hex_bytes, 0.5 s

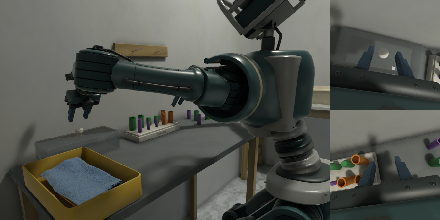R 63 212 1236, -41 82 39, 68 -1 74, 45. L -336 187 831, -42 82 39, 68 0 73, 50. Base. Camera 345, 0 20 98, 100 2 0

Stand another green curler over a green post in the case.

778AE08338008008009638008008008008008008AC800800800
